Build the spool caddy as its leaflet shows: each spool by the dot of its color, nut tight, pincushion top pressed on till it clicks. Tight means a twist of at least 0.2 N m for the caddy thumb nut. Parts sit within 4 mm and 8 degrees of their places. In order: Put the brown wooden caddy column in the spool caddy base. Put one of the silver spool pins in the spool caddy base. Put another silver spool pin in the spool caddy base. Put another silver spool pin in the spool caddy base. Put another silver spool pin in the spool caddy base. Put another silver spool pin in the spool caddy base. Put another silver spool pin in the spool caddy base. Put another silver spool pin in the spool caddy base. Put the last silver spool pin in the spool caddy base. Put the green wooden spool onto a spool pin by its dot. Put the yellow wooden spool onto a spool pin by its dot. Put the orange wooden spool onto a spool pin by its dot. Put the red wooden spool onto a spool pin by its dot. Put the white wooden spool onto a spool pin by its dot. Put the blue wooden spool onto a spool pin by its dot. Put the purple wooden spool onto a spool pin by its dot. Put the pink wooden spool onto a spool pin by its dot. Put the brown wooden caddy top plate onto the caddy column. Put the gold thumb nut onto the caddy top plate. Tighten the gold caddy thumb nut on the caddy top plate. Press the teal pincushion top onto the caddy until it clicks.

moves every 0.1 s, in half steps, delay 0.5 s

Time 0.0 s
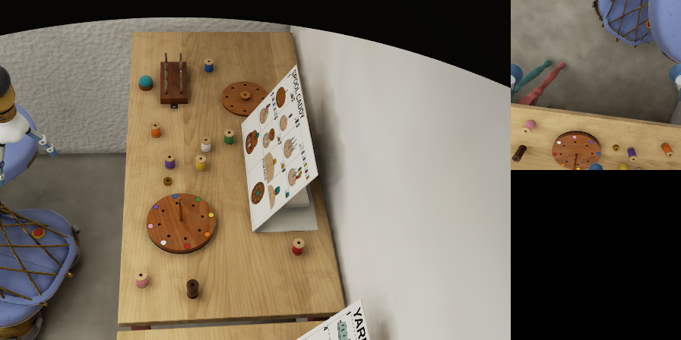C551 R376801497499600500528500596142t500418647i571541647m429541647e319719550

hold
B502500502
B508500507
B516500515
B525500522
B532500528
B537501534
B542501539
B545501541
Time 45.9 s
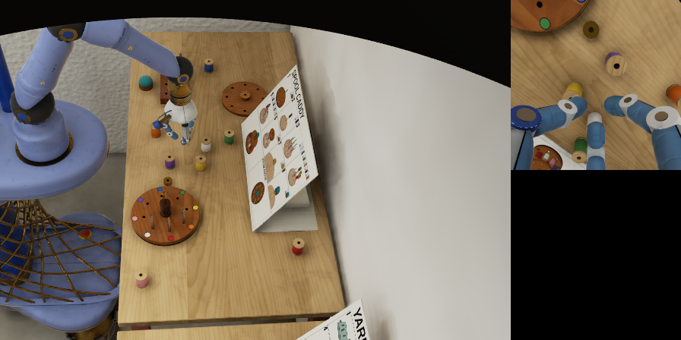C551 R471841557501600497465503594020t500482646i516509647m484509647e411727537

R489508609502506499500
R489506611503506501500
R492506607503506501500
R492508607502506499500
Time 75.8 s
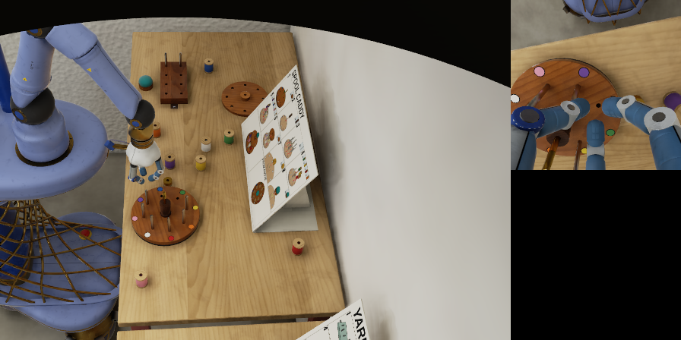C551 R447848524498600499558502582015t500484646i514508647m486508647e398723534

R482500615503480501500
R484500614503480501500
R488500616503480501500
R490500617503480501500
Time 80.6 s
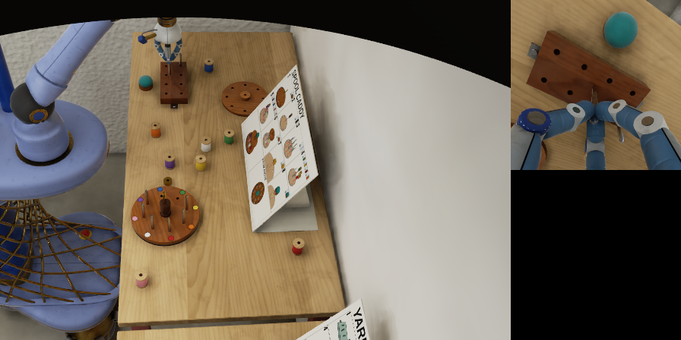C551 R455846641500600501492499600002t500490646i506504646m491505646e425744578

R530498392498504501500
R532498391499504498500
R529498391497504499500
R529498391498504501500e492492446
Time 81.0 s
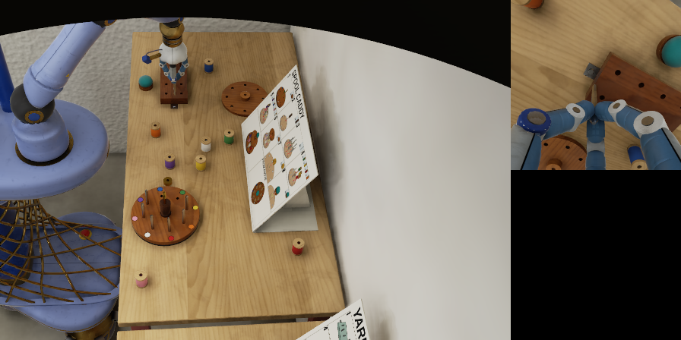C551 R461845617500600501494499600002t500490646i506504646m491505646e423737563

R529500391498504501500
R527500390500504500500
R522498390500504500500
R517498388497504499500
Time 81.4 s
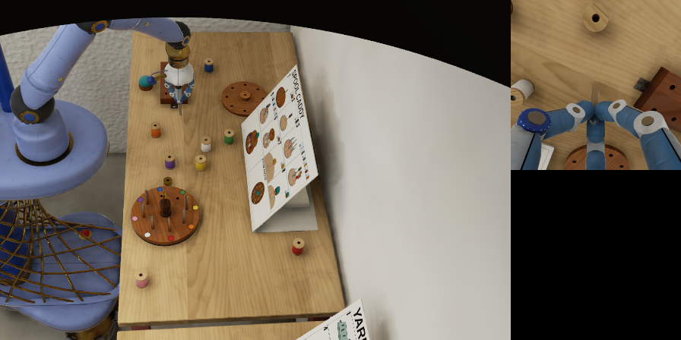C551 R467845594501600501497499600002t500490646i506504646m491505646e421732552

R511500386497504499500i488493492m513492492
R503500388498504501500
R497498389498504501500
R489500391500504500500
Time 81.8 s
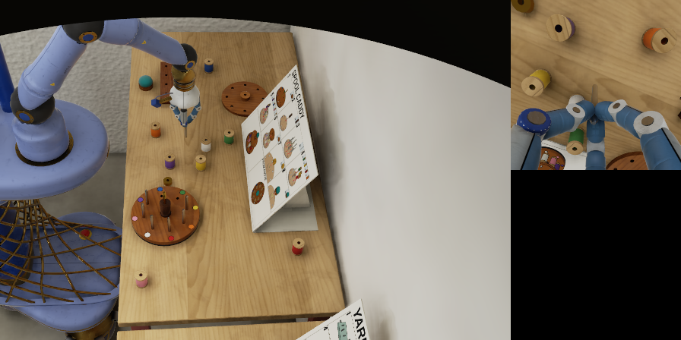C551 R472845571500600501500499600002t500490646i506504646m491505646e418731541

R484502394499504498500
R482504404
R485508422498502501500
R490514449
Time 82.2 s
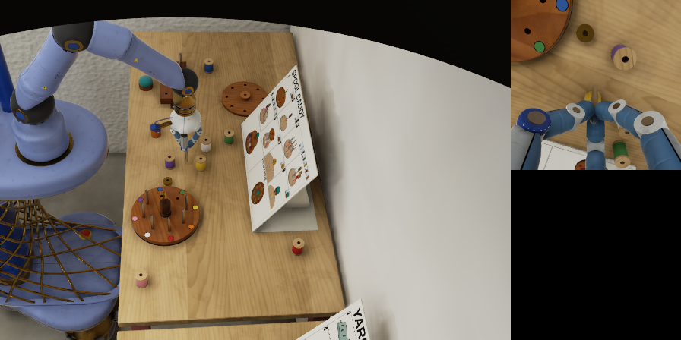C551 R474845547500600500503500600002t500490646i506504646m491505646e415730532

R494518471
R498512487
hold
R500500500
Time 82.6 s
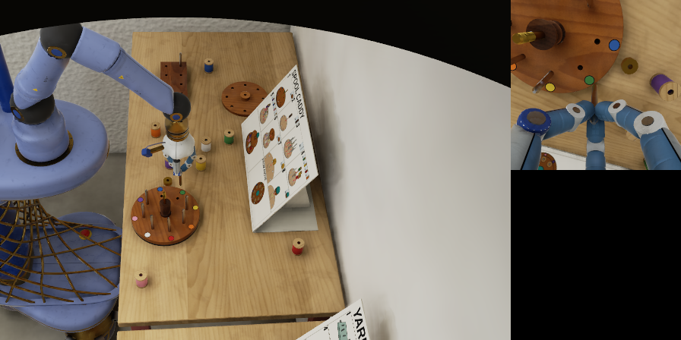C551 R470846525501600501505499600002t500490646i506504646m491505646e410729524

hold
hold
R499508503499500498500
R499516503
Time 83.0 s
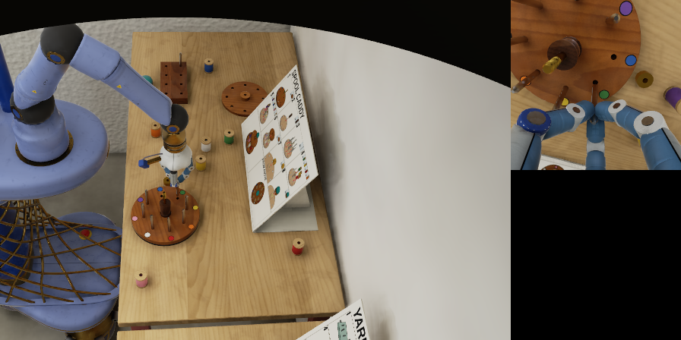C551 R469848520500600500506500600002t500490646i506504646m491505646e410730521

R498516501
R500514500
R500514500
R500516500
R500514500
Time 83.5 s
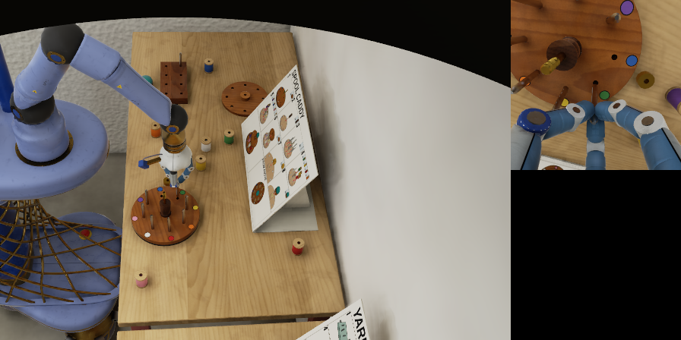C551 R469850520500600500506500600002t500490646i506504646m491505646e411730521

R500512500
R500508500
hold
hold
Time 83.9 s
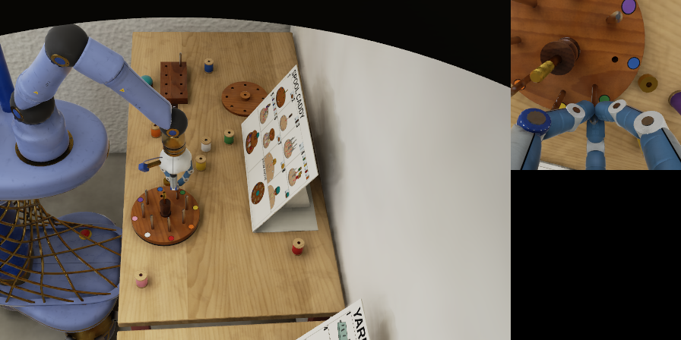C551 R469853520500600500506500600002t500490646i506504646m491505646e413731520

hold
R498502501t500505497i494497496m507496496
R500504500t500499500i499500500m501500500
R500504500i501500500m499500500
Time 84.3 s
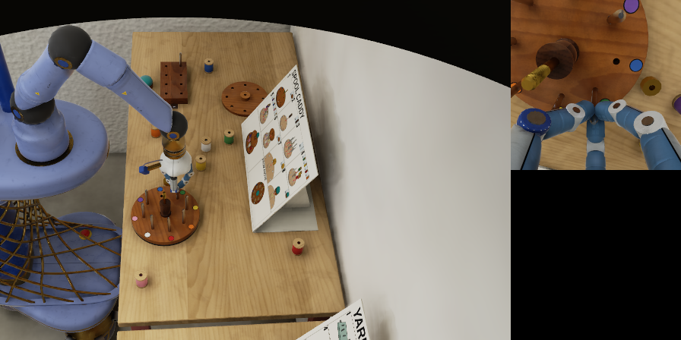C551 R469855520501600500506500600002t500490646i506504646m491505646e414732520

Rt500499500i501501500m498501500
Rt500498500i502501500
Rt500497500i502501500m498501500
Rt500497500i503502500m497502500
R500496500i505503500
R500480500
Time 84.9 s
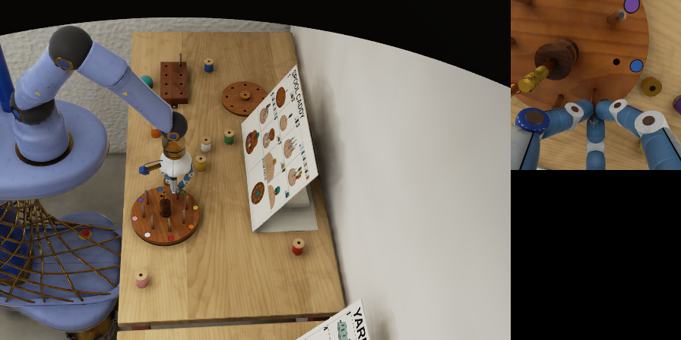C551 R469856520501600500506500600004t500488646i507504647m491505647e415733520

R499462503
R498452514
R499452530498498501500
R498460557500496500500
R495472583500496500500t500498501i502501500m498501500
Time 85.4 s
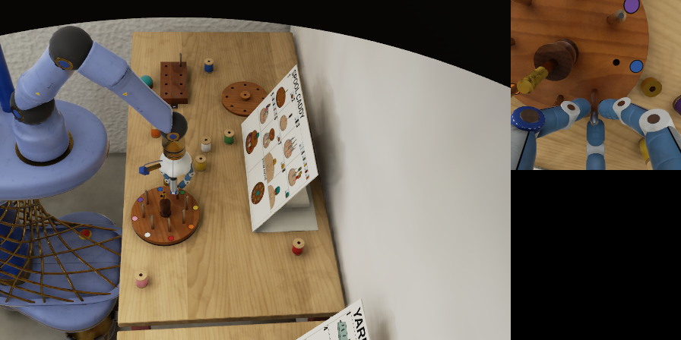C551 R469856520501600500506500600012t500485646i511506647m487507647e415733520

R494484602501494502500
R492494607501494502500
R493498609501494502500t500499500
R493502609502492499500
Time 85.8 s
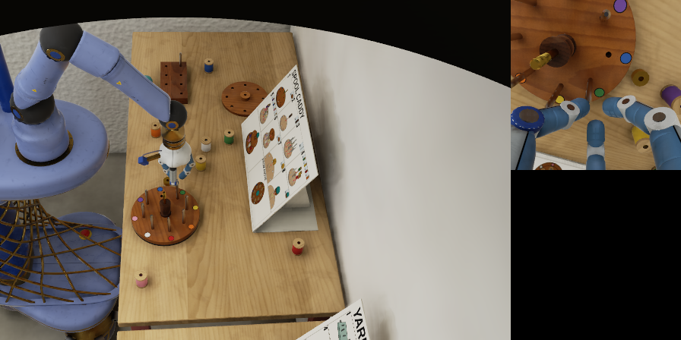C551 R469847523501600499505501600015t500484646i514508647m486508647e409729523

R494504611502492499500
R493504609503492501500
R493504609503490501500
R493504609501490502500
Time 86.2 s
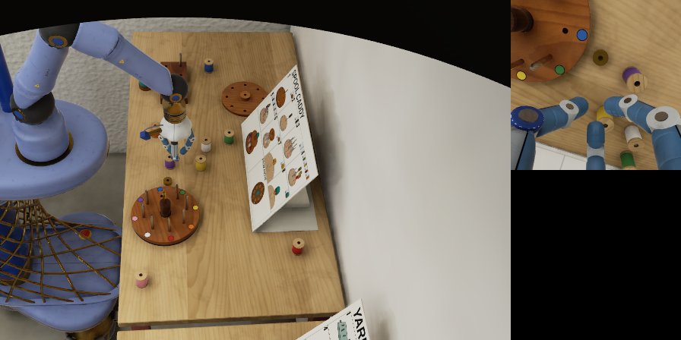C551 R468843543500600499501501600019t500483647i515509647m485509647e408726532

R494502607500492500500
R494502607502492499500
R492504607503490501500
R493504609503490501500e534528541
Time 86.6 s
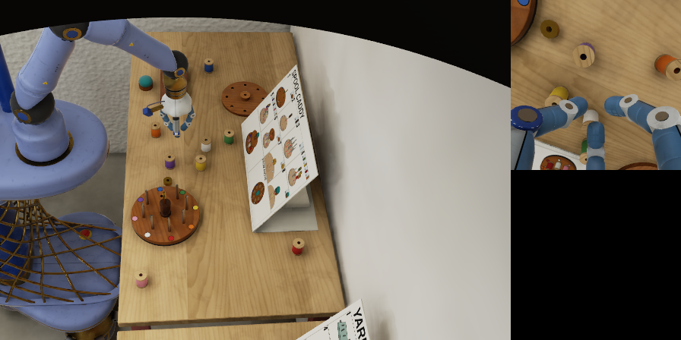C551 R467844566501600499496501600020t500482647i516509647m485509647e412727539

R492504607502492499500
R492504607502492499500
R494504607502492499500
R494504607502492499500
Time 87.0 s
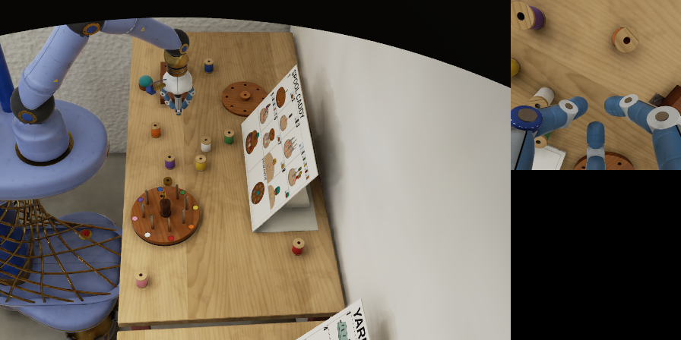C551 R466844589500600499489501599020t500482647i516509647m485509647e418731548

R493502609502492499500
R493502609502492499500
R493504605502494499500
R493504600502494499500
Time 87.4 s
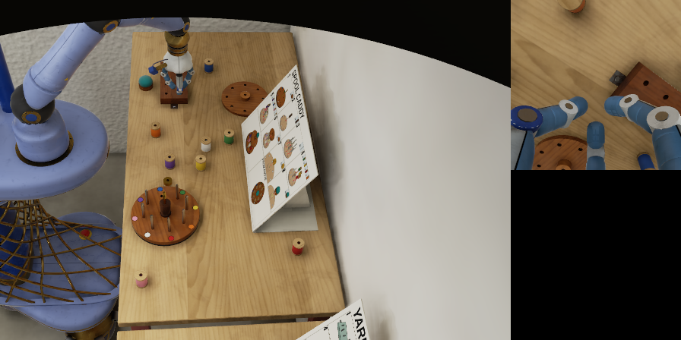C551 R465845613500600499483501598020t500482647i516509647m485509647e425737558

R495504590502494499500
R496502576502496499500
R497502555
R499500537
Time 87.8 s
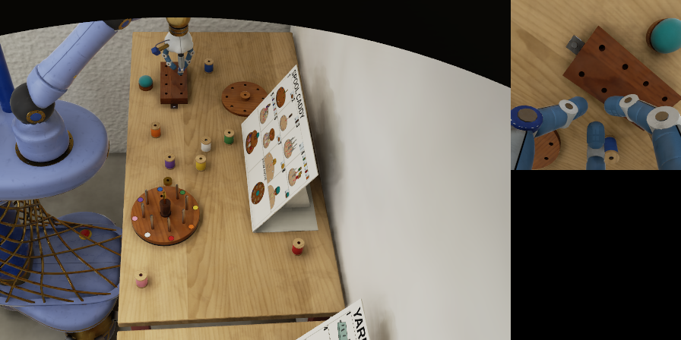C551 R464846636500600499477501597020t500482647i516509647m485509647e430746572

R499500516
R500500504
hold
hold
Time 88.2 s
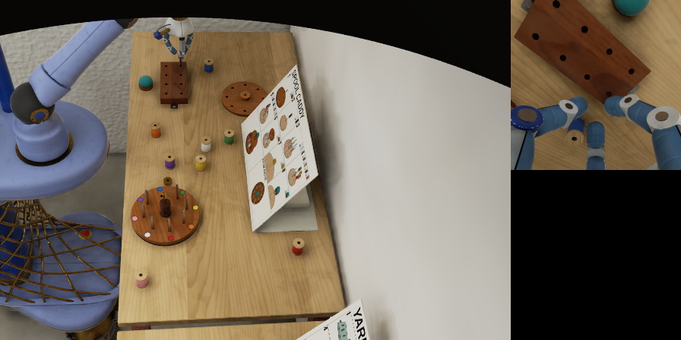C551 R463847655500600499473501596020t500482647i516509647m485509647e431756586

R500512500
R500524500
R500530500
R500530500t500503500i497498500m503499500
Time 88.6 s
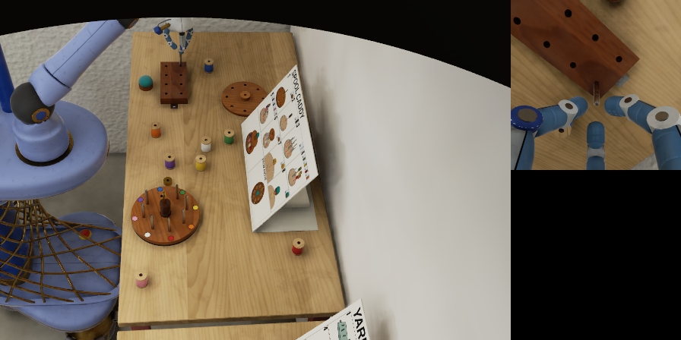C551 R462847660500600500473500596020t500482647i516509647m484509647e431759590

R500526500t500505500i495497500m504498500
R500520500t500505500m504498500
Rt500505500i495497500m505497500
Rt500505500i495497500m505497500
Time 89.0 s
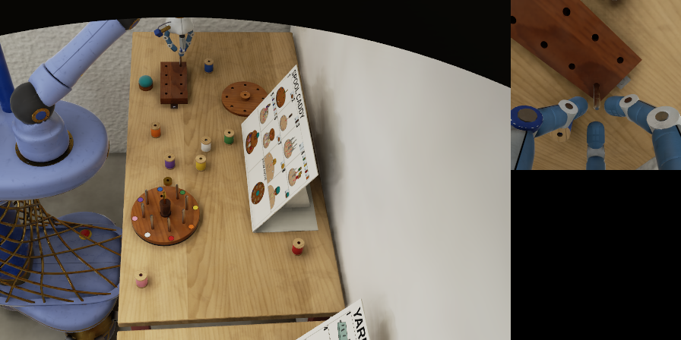C551 R463850660500600500473500596020t500482647i516509647m484509647e431760590

Rt500505500i495497500m505497500
Rt500506500i499499500m501499500
Rt500504497i494497496m506497496
R500498500t500507495i489494493m511494493
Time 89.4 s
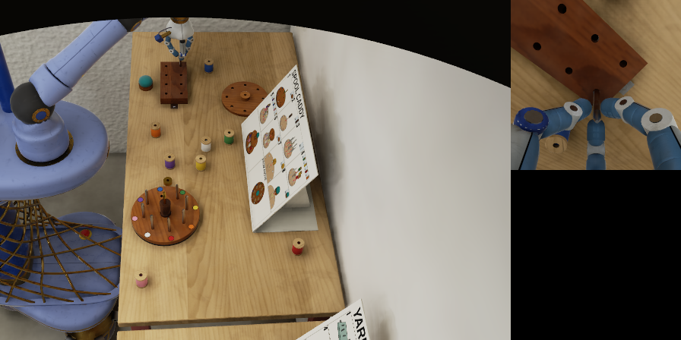C551 R462855660500600500473500596011t500487647i512507647m488507647e432763591

R500482500t500510493i484491489m515491489
R499464498i485492491m514492491
R499458489
R499464476
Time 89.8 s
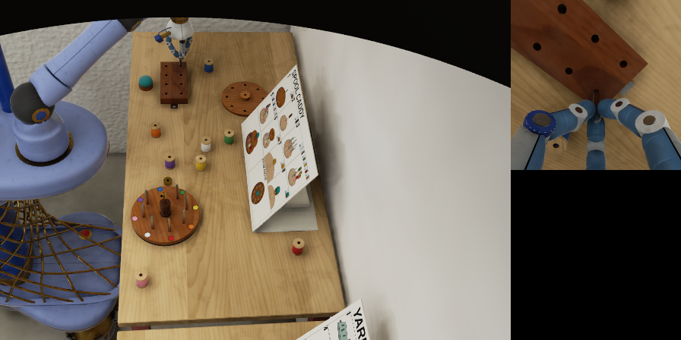C551 R462855660500600500473500596005t500491648i510506648m490506648e432763591

R500472448500502500500
R498480422500504500500
R499486402498506501500
R498488391498508501500e492444423
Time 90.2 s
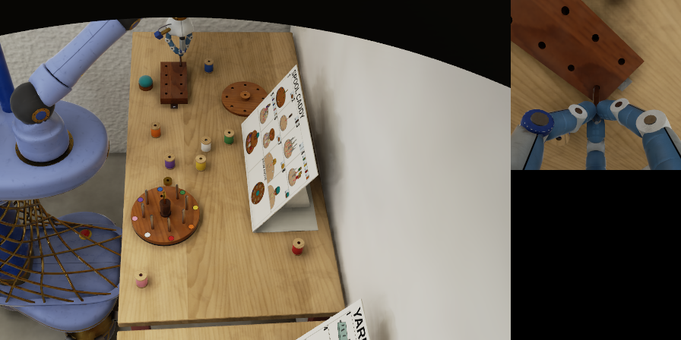C551 R462850660500600500473500596002t500492646i508505647m491505646e431761590

R497492389499510503500
R497494389499510503500
R497494389498510501500
R498494386498510501500
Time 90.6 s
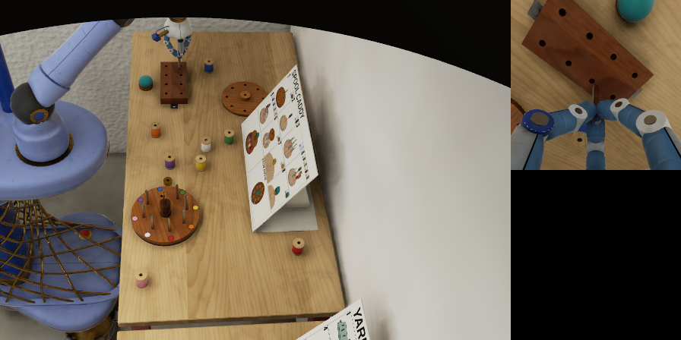C551 R462845647501600500475500597002t500492646i508505647m491505646e430752582

R498494386498510501500
R498494386498510501500
R498494386498510501500
R499494388498512501500
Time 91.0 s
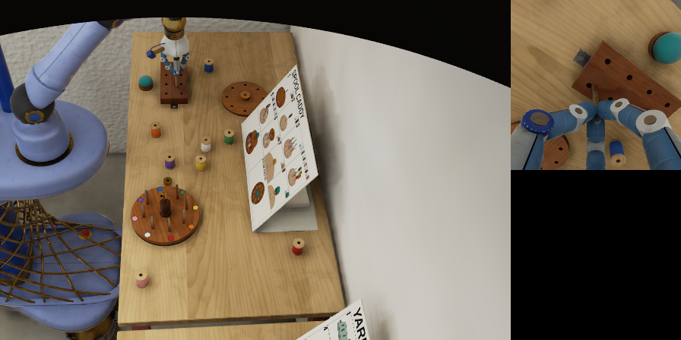C551 R461844624500600500482500598002t500492646i508505647m491505646e427740566

R498494386498512501500
R499496388498510501500
R498496386498510501500
R498494386498512501500
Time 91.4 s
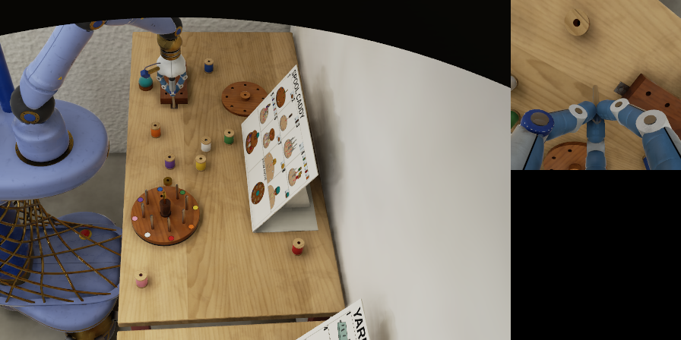C551 R460843603501600500488500599002t500492646i508505647m491505646e418731553

R497494389498512501500
R498494386498510501500
R499496388498508501500
R498498386498508501500
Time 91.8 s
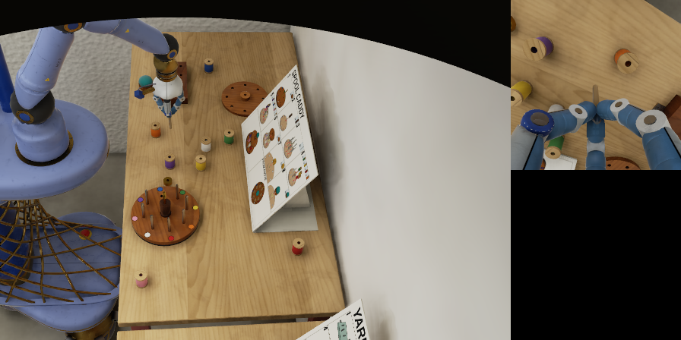C551 R460842576501600500497500600002t500492646i508505647m491505646e409726543

R499502388498510501500
R499508393497508499500
R498518409499506498500
R497526428500504500500
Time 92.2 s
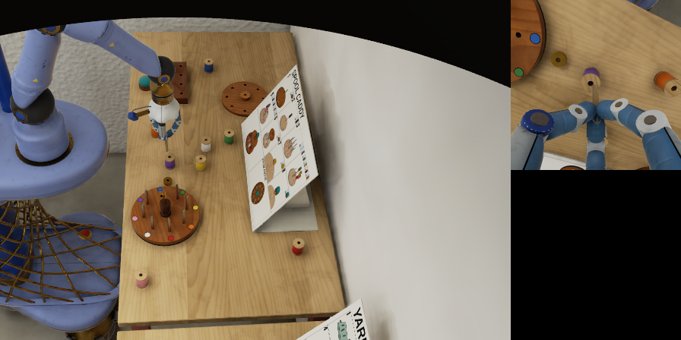C551 R459841552500600500505500600002t500492646i508505647m491505646e402723538

R498530456498504501500
R500528482
R500518496t500509495i485493491m514494492
hold
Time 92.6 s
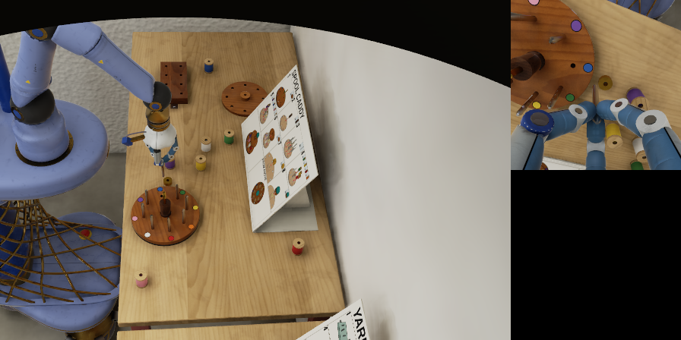C551 R458842529500600500511500599002t500492646i508505647m491505646e399723532

hold
hold
R500508500501500502500
R502516499505500504500
